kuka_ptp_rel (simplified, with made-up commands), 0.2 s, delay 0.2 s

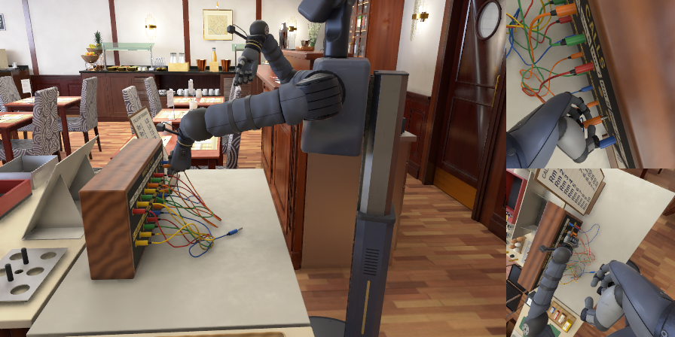R joints 79 56 -38 124 -70 96 -31, 397 -130 520, -1 91 -41, 32 -38 -87, 11, tips 17 29 106, 17 66 108, 6 43 74, -10 41 66, -21 39 59. L joints 75 4 -94 67 58 -64 -161, 654 -76 178, 65 -55 -53, 20 -55 81, 2, tips 19 -35 105, 19 -58 108, 6 -45 63, -10 -43 56, -22 -42 51. Torso joints 789. Camera -27 1197 635, 25 -92 -31, -96 -26 1

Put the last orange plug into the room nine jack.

R: PTP_REL {A1 0.04, A2 -0.20, A3 -0.15, A4 -0.14, A5 -0.15, A6 0.03, A7 0.02}
R: GRIP(11.0)
L: PTP_REL {A1 -0.16, A2 0.41, A3 0.06, A4 -0.36, A5 0.18, A6 0.44, A7 -0.70}
L: GRIP(0.0)
L: SET_thumb({thumb_x 0.6, thumb_y -3.2, thumb_z -2.0})
L: SET_index({index_x 1.1, index_y 3.0, index_z -2.1})
